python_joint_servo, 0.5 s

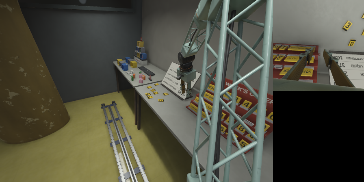R joints 36 29 106 -24 36 -104, 611 -528 184, 1 -30 -95, 100 -7 3, 48. Torso joints 38. Base. Head -23 32. Camera 62 175 689, 78 -33 -53, -39 -92 0
arm.servo_j([0.634, 0.512, 1.853, -0.423, 0.628, -1.808])
arm.gripper.move(0.048)
torso.move(0.038)
base.move(0.000, 0.000, 0.000)
head.move(-0.403, 0.557)

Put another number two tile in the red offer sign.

arm.servo_j([0.617, 0.689, 1.560, 0.115, 0.913, -2.158])
